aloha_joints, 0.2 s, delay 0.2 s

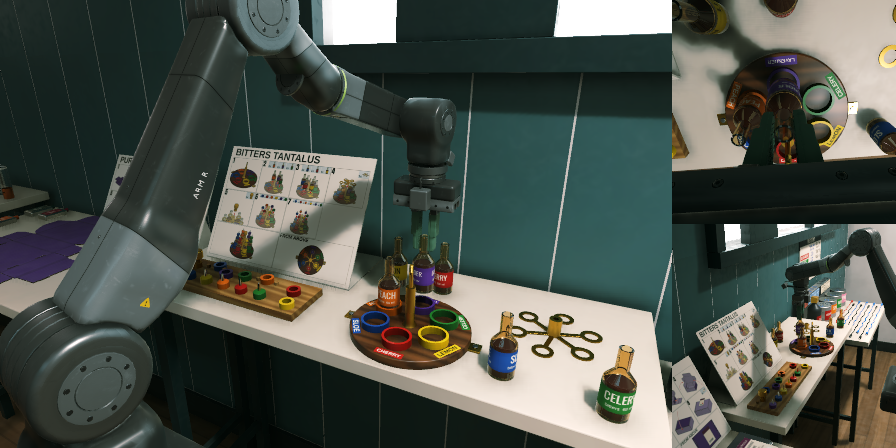R joints 12 43 65 0 71 -12, 621 -184 157, 0 0 -100, 0 -100 0, 17. Torso joints 476. Base. Camera -147 -441 494, 81 47 -35, 49 -87 -2
[0.208, 0.757, 1.138, 0.001, 1.243, -0.208, 0.16, 0.476, 0.000, 0.000, 0.000]

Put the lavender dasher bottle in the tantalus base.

[0.206, 0.770, 1.157, 0.004, 1.211, -0.207, 0.00, 0.476, 0.000, 0.000, 0.000]
